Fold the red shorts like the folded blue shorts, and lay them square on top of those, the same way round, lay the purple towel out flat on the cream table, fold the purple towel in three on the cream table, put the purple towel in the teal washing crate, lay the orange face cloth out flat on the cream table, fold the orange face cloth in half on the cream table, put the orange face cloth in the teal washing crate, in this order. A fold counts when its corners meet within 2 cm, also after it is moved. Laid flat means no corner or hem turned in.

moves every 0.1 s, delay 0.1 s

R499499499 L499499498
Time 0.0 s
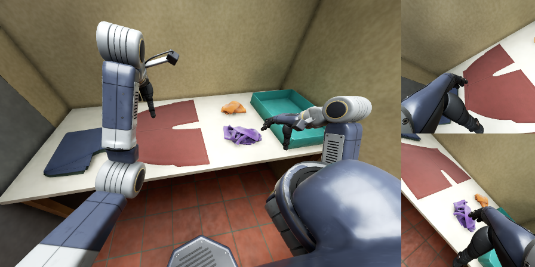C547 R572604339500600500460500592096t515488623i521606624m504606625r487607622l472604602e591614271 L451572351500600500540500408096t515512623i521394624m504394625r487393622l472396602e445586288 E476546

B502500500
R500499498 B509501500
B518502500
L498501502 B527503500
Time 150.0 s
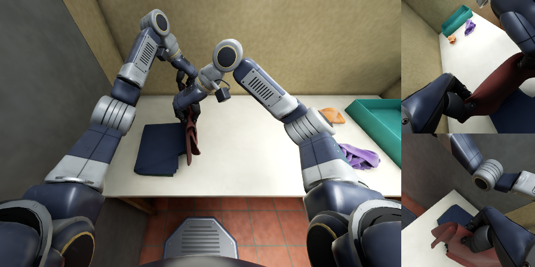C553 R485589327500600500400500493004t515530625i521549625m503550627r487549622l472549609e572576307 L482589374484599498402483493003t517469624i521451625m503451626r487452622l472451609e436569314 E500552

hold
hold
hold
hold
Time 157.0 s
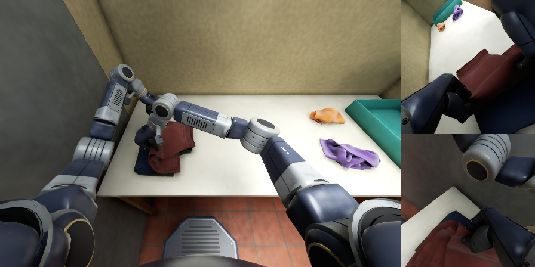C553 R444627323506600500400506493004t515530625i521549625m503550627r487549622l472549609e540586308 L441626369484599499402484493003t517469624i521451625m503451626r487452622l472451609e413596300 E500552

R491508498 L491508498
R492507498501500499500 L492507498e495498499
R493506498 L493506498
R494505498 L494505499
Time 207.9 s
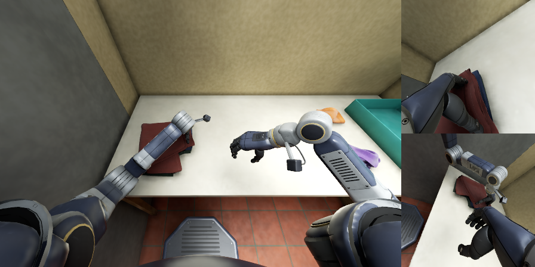C553 R537616307500600500407500537051t514514625i521580625m504580625r487581621l473583609e611599251 L476644360499600501528501404096t514512623i521395624m503393625r487394622l472396602e427619286 E500552

L505503499500503500500
L506503499499504499500m502501500
L506503499499504499500
L506503499500503500500t503500500
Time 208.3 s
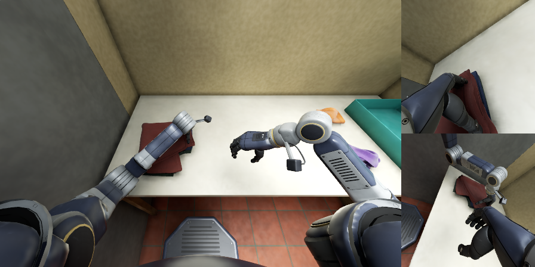C553 R537616307500600500407500537051t514514625i521580625m504580625r487581621l473583609e611599251 L478645361500600501525501403096t513513623i521394624m503393625r487394622l472396602e427619286 E500552

L506503499500503500500t504499500m502501501
L505503499m502502501
L505503499499502499500
L504503499499502499500t504498501m503502501
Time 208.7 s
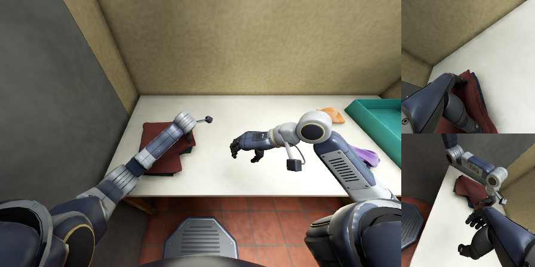C553 R537616307500600500407500537051t514514625i521580625m504580625r487581621l473583609e611599251 L479645361499600501522502403096t514513622i521394624m503393625r487394622l472396602e427618287 E500552

L503503499
Lt503498501
Lt503497501
hold
Lt502496501
hold
Lt502496501m503502501
L502502499
L502500499
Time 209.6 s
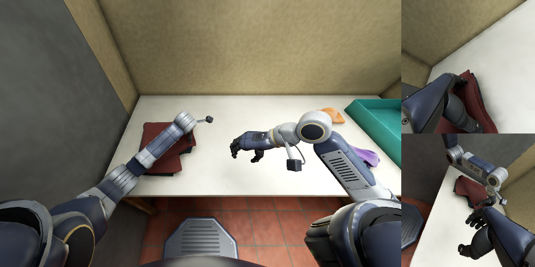C553 R537616307500600500407500537051t514514625i521580625m504580625r487581621l473583609e611599251 L480644361499600501522501402096t516512623i521394624m504393625r487394622l472396602e428618287 E500552

L502496498t501497500
L502492498
L501485497500501500500m501501500
L502478495500501500500t499502500m499499499
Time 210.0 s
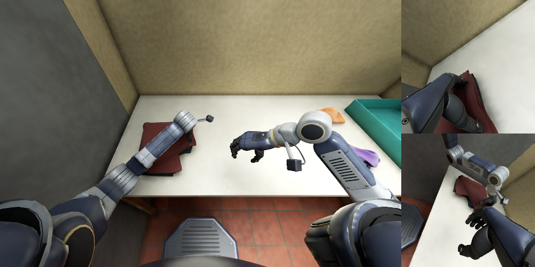C553 R537616307500600500407500537051t514514625i521580625m504580625r487581621l473583609e611599251 L480642360500600501521501402096t517508623i521395624m506395626r487394622l472396602e428617288 E500552

L503476492t498503500m498499499
L504477490e500492508
L503481490t499502500m499499500
L502486492
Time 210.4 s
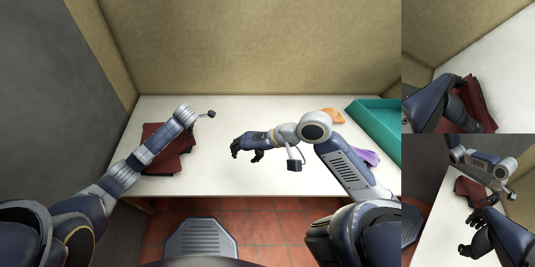C553 R537616307500600500407500537051t514514625i521580625m504580625r487581621l473583609e611599251 L482632357500600501520501402096t515511623i521395624m505394625r487394622l472396602e428615291 E500552

L502491495
hold
hold
hold
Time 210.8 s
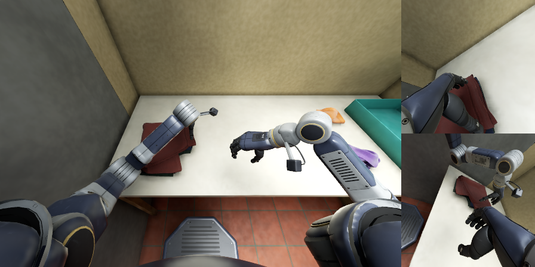C553 R537616307500600500407500537051t514514625i521580625m504580625r487581621l473583609e611599251 L483629356500600501520501402096t515512623i521395624m504393625r487394622l472396602e429614292 E500552

B500499500
B500495500
B499487500
B499479500
B499471500
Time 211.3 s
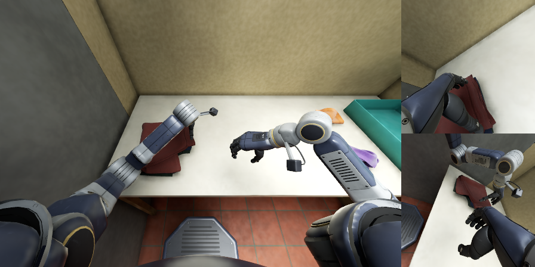C553 R537616307500600500407500538051t515514625i521580625m504580625r487581621l473583609e614599250 L483629356500600500520500402096t515512623i521395624m504393625r487394622l472396602e432614292 E500552

B499464500
B498458500
B498453500
B498447500
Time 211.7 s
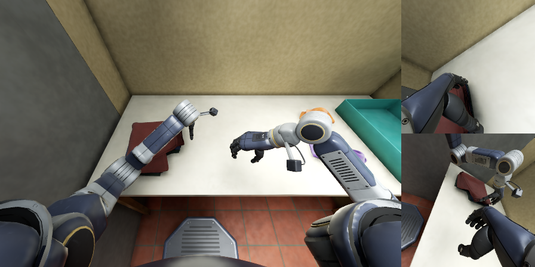C553 R537616307500600500407500537051t514514625i521580625m504580625r487581621l473583609e614599250 L483629355500600500520500402096t515512623i521395624m504393625r487394622l472396602e432614291 E500552

B497443500
B497440500
B497437500
B497436500
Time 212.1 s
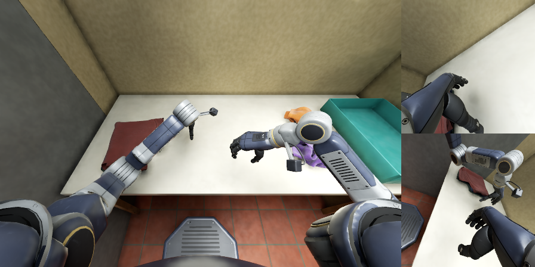C553 R537616307500600500407500537051t514514625i521580625m504580625r487581621l473583609e615599250 L483629356500600501520501402096t515512623i521395624m504393625r487394622l472396602e433614292 E500552

B497435500
B498436500
B498437500
B497440500
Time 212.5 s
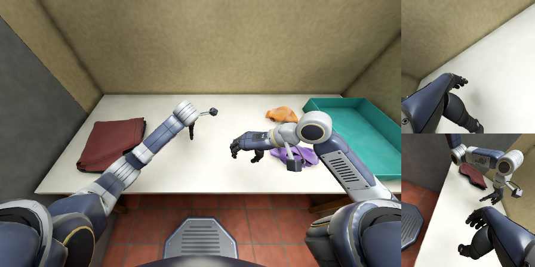C553 R537617307500600500407499537051t514514625i521580625m504580625r487581621l473583609e614599251 L483629356500600501520501402096t515512623i521395624m504393625r487394622l472396602e432614292 E500552

B497443500
L498499498 B498447500
B498452500
B498459500
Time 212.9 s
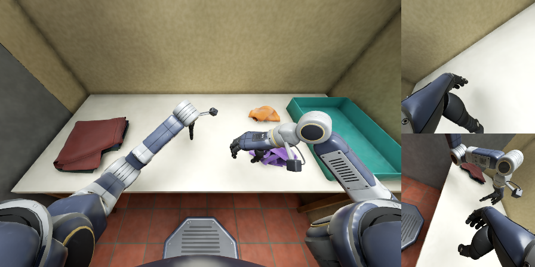C553 R536616307499600500407499537051t514514625i521580625m504580625r487581621l473583609e613599251 L482629356500600501520501402096t515512623i521395624m504393625r487394622l472396602e430614292 E500552

B499465500
B499472500
B499479501
B499487500
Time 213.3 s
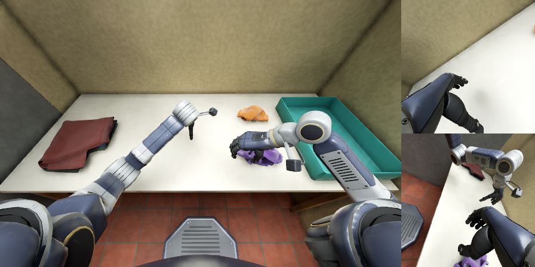C553 R536617307499600500407499537051t514514625i521580625m504580625r487581621l473583609e611599251 L482629355500600500520501402096t515512623i521395624m504393625r487394622l472396602e428614291 E500552

B500494500
hold
B500499500
hold
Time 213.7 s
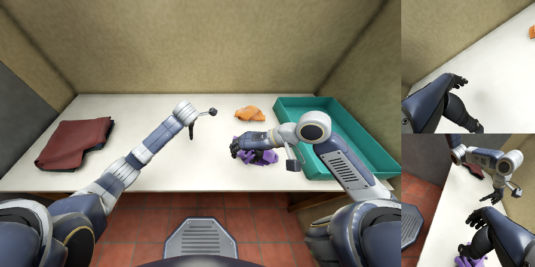C553 R536616307500600500407500537051t514514625i521580625m504580625r487581621l473583609e611599251 L482629356500600500520501402096t515512623i521395624m504393625r487394622l472396602e429614292 E500552

B500497500
B500495500
B500494500
B499494500
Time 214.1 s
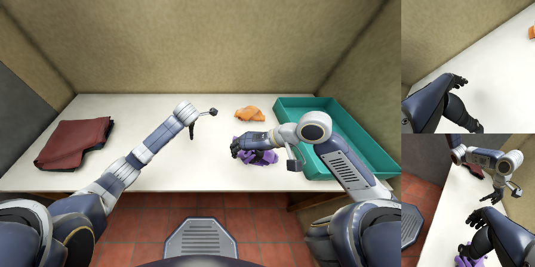C553 R537616307500600500407500537051t514514625i521580625m504580625r487581621l473583609e611599251 L483629355500600500520501402096t515512623i521395624m504393625r487394622l472396602e429614292 E500552

B499494500
B500493500
B500493500
B500492500
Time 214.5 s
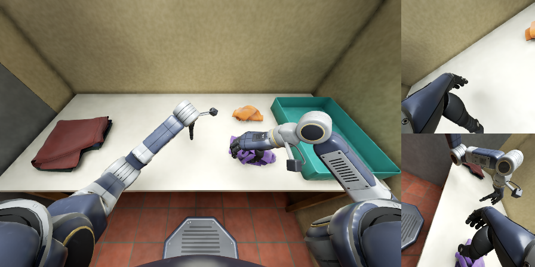C553 R537616307500600500407500537051t514514625i521580625m504580625r487581621l473583609e611599251 L483629356500600501520501402096t515512623i521395624m504393625r487394622l472396602e429614292 E500552

B500491500
B499490500
B499490500
B500490500
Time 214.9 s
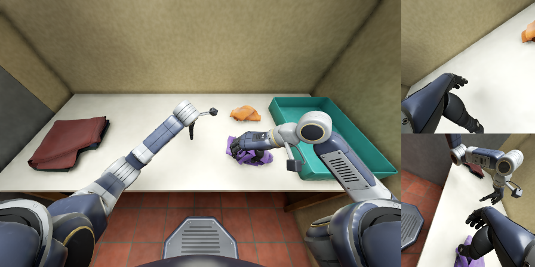C553 R537617307500600500407500537051t514514625i521580625m504580625r487581621l473583609e611599250 L483629355500600500520500402096t515512623i521395624m504393625r487394622l472396602e429614291 E500552

B500490500
B499490500
B499490500
B500490500
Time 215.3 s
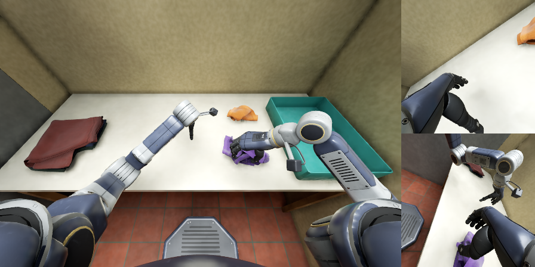C553 R537617307500600500407500537051t514514625i521580625m504580625r487581621l473583609e611599250 L483629355500600500520500402096t515512623i521395624m504393625r487394622l472396602e429614291 E500552

B500489500
B500489500
B499490500
B499491500
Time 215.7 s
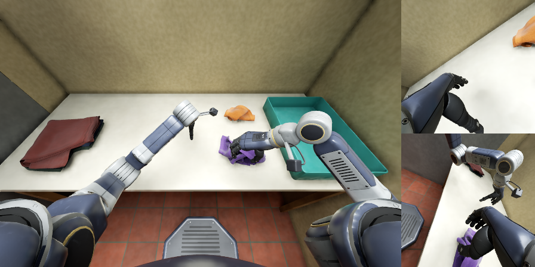C553 R537617307500600500407500537051t514514625i521580625m504580625r487581621l473583609e610599250 L483629355500600500520500402096t515512623i521395624m504393625r487394622l472396602e428614292 E500552

B500491500
B500491500
B500492500
B499493500
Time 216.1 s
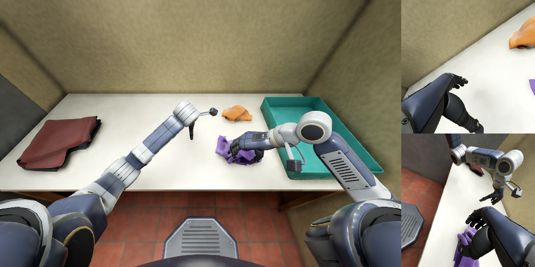C553 R537617307500600500407500537051t514514625i521580625m504580625r487581621l473583609e611599251 L483629355500600500520501402096t515512623i521395624m504393625r487394622l472396602e429614292 E500552

B499493500
B500493500
B500494500
B500496500
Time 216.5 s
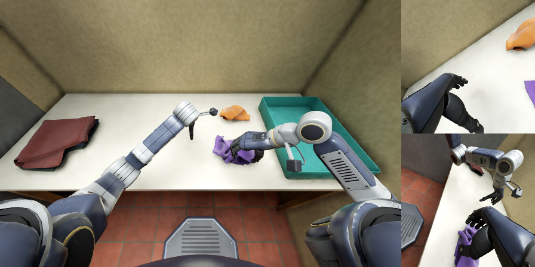C553 R537616307500600500407500537051t514514625i521580625m504580625r487581621l473583609e611599251 L483629356500600501520501402096t515512623i521395624m504393625r487394622l472396602e429614292 E500552

B500496500
hold
B500498500
hold
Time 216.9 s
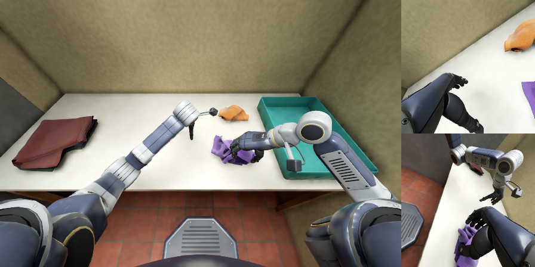C553 R537617307500600500407500537051t514514625i521580625m504580625r487581621l473583609e611599251 L483629355500600500520501402096t515512623i521395624m504393625r487394622l472396602e429614292 E500552

hold
hold
hold
hold
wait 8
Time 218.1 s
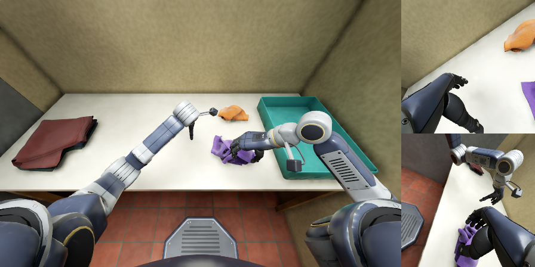C553 R537617307500600500407500537051t514514625i521580625m504580625r487581621l473583609e611599251 L483629355500600500520501402096t515512623i521395624m504393625r487394622l472396602e429614292 E500552

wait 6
E490502
E468506
E438512
E407518
E380524
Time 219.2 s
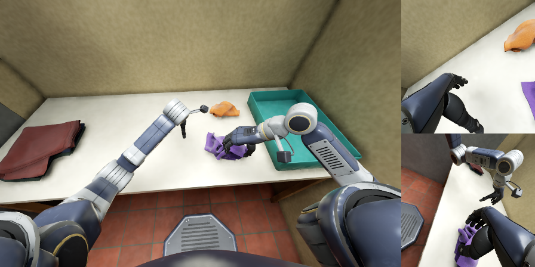C555 R523616313500600500402500522051t514514625i521580625m504580625r487581621l473583609e605598270 L462629352500600500536501407096t515512623i521395624m504393625r487394622l472396602e419613280 E490554

E360528
E348530
E344531
E350530
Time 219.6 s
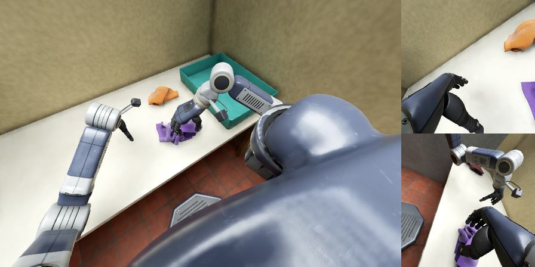C562 R469613316500600500408500461051t514514625i521580625m504580625r487581621l473583609e561596328 L396626312499600500583501445096t515512623i521395624m504393625r487394622l472396602e403611229 E455561

E364527
E386523
E414517
E447511
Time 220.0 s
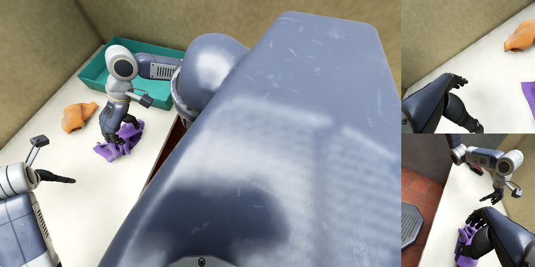C568 R426611289500600500445500417051t514514625i521580625m504580625r487581621l473583609e496593350 L367624246499600500600501500096t515512623i521395624m504393625r487394622l472396602e419608180 E422567

hold
hold
hold
hold
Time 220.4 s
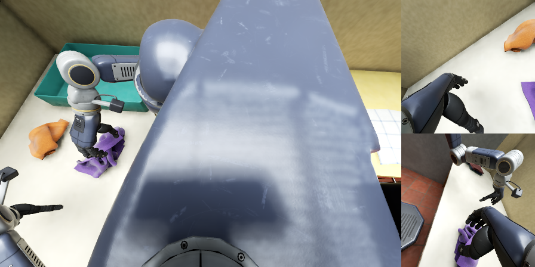C570 R419611280500600500456500410051t514514625i521580625m504580625r487581621l473583609e480593350 L366623229500600500599501513096t515512623i521395624m504393625r487394622l472396602e426608171 E414569

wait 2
E501500
E511498
E532493
E562487
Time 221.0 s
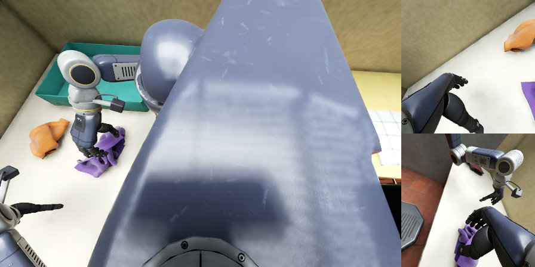C569 R421611283500600500452500412051t514514625i521580625m504580625r487581621l473583609e486593350 L366624235499600500600501509096t515512623i521395624m504393625r487394622l472396602e423608174 E417568

E593481
E620476
E640472
E652470
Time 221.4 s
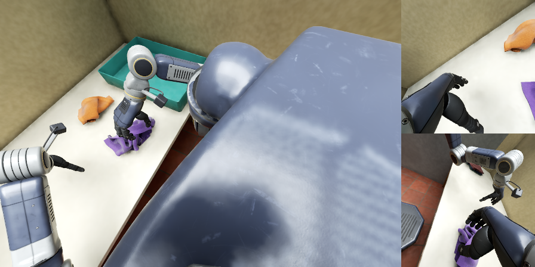C563 R459613313500600500413500451051t514514625i521580625m504580625r487581621l473583609e550595335 L388626301499600500589501454096t515512623i521395624m504393625r487394622l472396602e403610219 E449562

E656469
E650470
E636473
E614477
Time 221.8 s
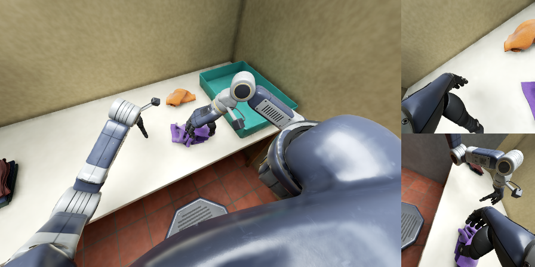C556 R511615317500600500400500507051t514514625i521580625m504580625r487581621l473583609e598598286 L444628347500600500549501413096t515512623i521395624m504393625r487394622l472396602e412613269 E482555

E586483
E553490
hold
hold
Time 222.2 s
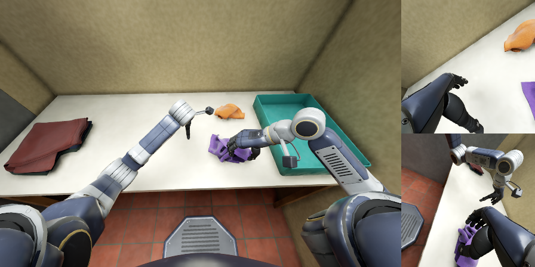C553 R537616307500600500407500537051t514514625i521580625m504580625r487581621l473583609e611599251 L482629355500600500521501402096t515512623i521395624m504393625r487394622l472396602e428614291 E500552

hold
hold
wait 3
B497505500
B491517501
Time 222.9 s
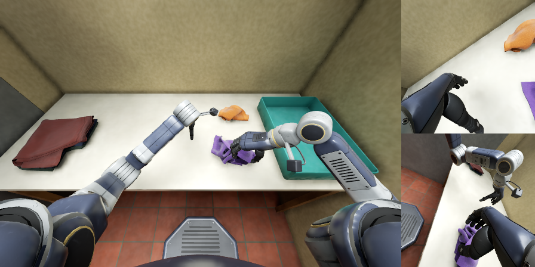C553 R537617307499600500407499538051t514514625i521580625m504580625r487581621l473583609e610599250 L483629355499600500520500402096t515512623i521395624m504393625r487394622l472396602e428614291 E500552

B483530501
B477540501
B473546501
B472548502
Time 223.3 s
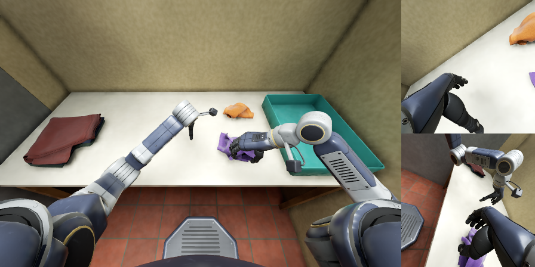C553 R536616306500600500407500538051t514514625i521580625m504580625r487581621l473583609e607599249 L482629355500600500520501402096t515512623i521395624m504393625r487394622l472396602e425614289 E500552

B473546502
B477540501
B483529500
B491517500
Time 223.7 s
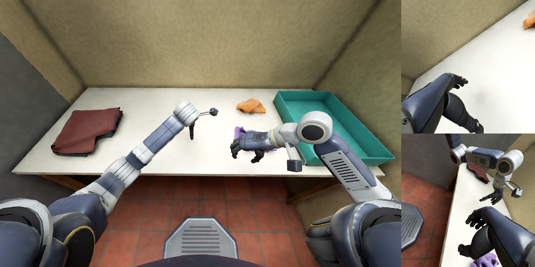C553 R537616307500600500407500538051t515514625i521580625m504580625r487581621l473583609e611599250 L484629356500600501520501402096t515512623i521395624m504393625r487394622l472396602e429614292 E500552

hold
hold
hold
hold
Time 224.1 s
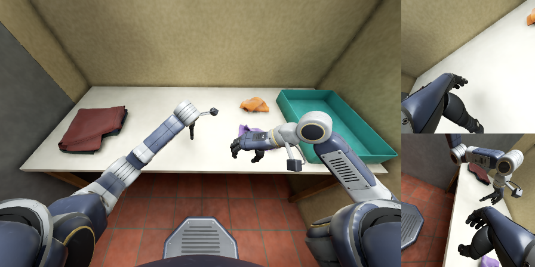C553 R537617307500600500407500538051t514514625i521580625m504580625r487581621l473583609e611599250 L483630356500600500520500402096t515512623i521395624m504393625r487394622l472396602e429614292 E500552

hold
hold
hold
hold
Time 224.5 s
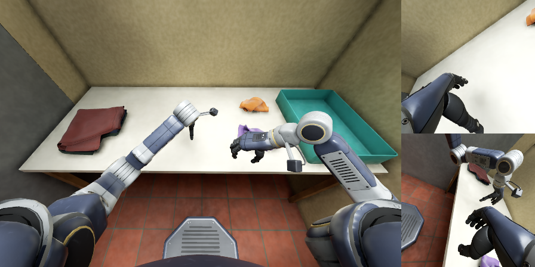C553 R537616307500600500407500538051t514514625i521580625m504580625r487581621l473583609e611599250 L483629356500600501520501402096t515512623i521395624m504393625r487394622l472396602e429614292 E500552

hold
hold
R502499499501502500500 L498498498501501500500t500489502i500507501m500507500r500506500l500505503
R506499500502504501500 L497497497502503499500t500485502i500512501m500512500r500512500l500509505
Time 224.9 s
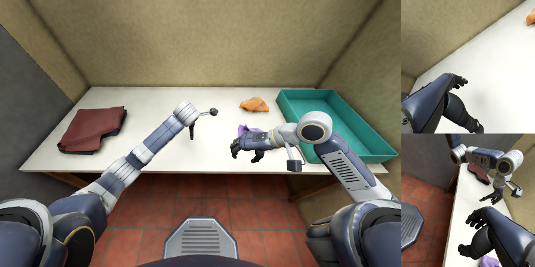C553 R537617307500600500408500538051t514514625i521580625m504580625r487581621l473583609e611599249 L483629355500600501520501402096t515512623i521395624m504394625r487394622l472396602e428614292 E500552

R510500501502506502500 L497495495502504499500t500487501i500511500m500512500l500509505
R513500503503508502500 L497494495503505499500t500497500i500507499m500505500r500509500l500504502
R517501504504510503500 L496492494504507499500t500498499i500501499m500505500r500504500l501504502
R520502505505511503500 L495491493505509499500t500497500m500501500r500503500
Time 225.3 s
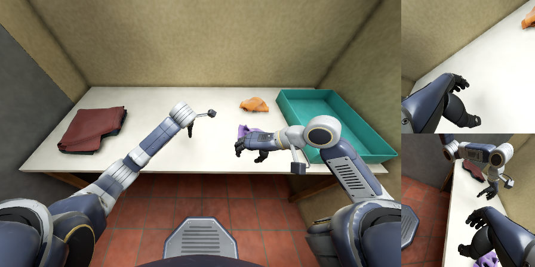C553 R542617308497600505412495548051t514514625i521580625m504580625r487581621l473583609e609603240 L482627354501600505513504401077t515499625i521408625m504406625r487407622l472405607e425616289 E500552

R522502506506514503500 L494490492506510498500t500488501i500504501m500503500
R523503507506516504500 L493489491506511498500t499500500i500501500
R524504508506516505500e483515469 L493489491506512498500
R524505508507516504500e481515471 L493489491506512498500
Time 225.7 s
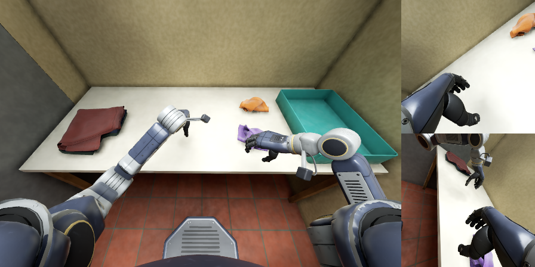C553 R554618313492598516428483567051t514514625i521580625m504580625r487581621l473583609e603610226 L479622351506599514494514401071t515495625i521410626m505409625r487409622l473407608e420619282 E500552

R522507508507516504500 L493488491506511498500
R520506509506516504500e460532488 L493489491506511498500t500501500
R516505508505513503500e439546508 L494491493505509498500
R511505506504510503500e435542517 L495493494504507498500
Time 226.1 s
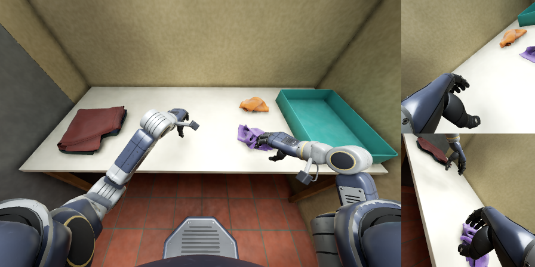C553 R563621317491596526445473579051t514514625i521580625m504580625r487581621l473583609e584624222 L477618348511597521480523405073t515497624i521409625m505409625r487409622l473407608e416622275 E500552

R509505505503509502500e445529517 L496494495503506499500
R511505505504510502500e449520517 L496493494503507499500
R514507507505513503500e443516518 L495491493505509498500
R516509509506516504500e440511520 L493489491506511498500
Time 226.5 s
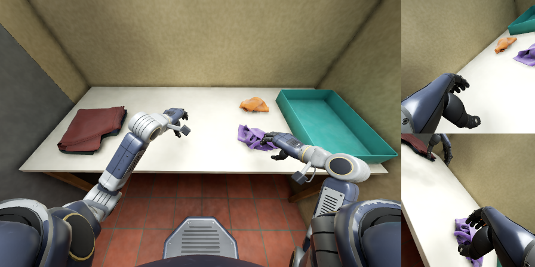C553 R568623320492594534459466584051t514514625i521580625m504580625r487581621l473583609e558635230 L476615346516596525470528409074t515497624i521409625m505409625r487409622l473407608e413624270 E500552

R515510510506516505500e444505518 L492489491506512498500
R514511511506516504500e452500514 L493489492506512498500
R514511511507516504500e459497508 L494488491507512498500
R514511511507516504500e466495503 L494489491507511498500
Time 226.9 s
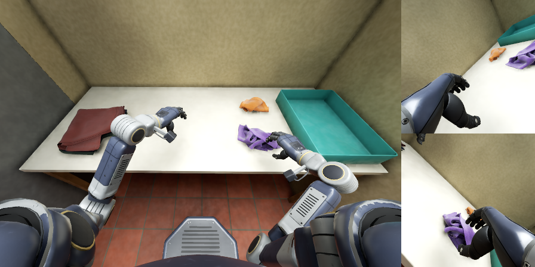C553 R575628325495589544484455588051t514514625i521580625m504580625r487581621l473583609e537635237 L473610343524592530456538419074t515497624i521409625m505409625r487409622l473407608e411625263 E500552

R512513512506515502500e472494500 L493489491506511498500
R511514512506513501500e478495498 L494489492506511498500
R509515511505511500500e484496495 L494490493505510498500
R507515510504509499500e487496495 L495491494504509498500
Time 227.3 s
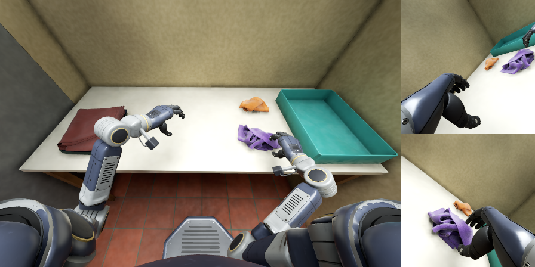C553 R582635332504584553505446584051t514514625i521580625m504580625r487581621l473583609e527633236 L470604339533588535443548433074t515497624i521409625m505409625r487409622l473407608e409626258 E500552

R505513508504507500500e489496497 L496493495504507499500
R504511506504506500500 L497495495503505499500e495498497
R503508504502504500500 L498496496502504499500
R501505503501503500500 L499497497501503499500
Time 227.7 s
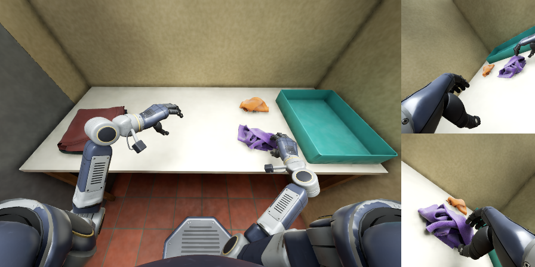C553 R584640335509582557512443581051t514514625i521580625m504580625r487581621l473583609e523632235 L469602338537586536439552440074t515497624i521409625m505409625r487409622l473407608e407625256 E500552

R501502501
hold
hold
hold
hold
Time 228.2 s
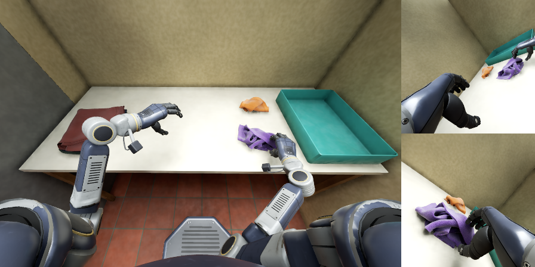C553 R584641335510582557514442580051t514514625i521580625m504580625r487581621l473583609e522632235 L469601338539585535438552441074t515497624i521409625m505409625r487409622l473407608e406625256 E500552

R500499499
R499499500
L501500499
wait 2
R500500500501500500500
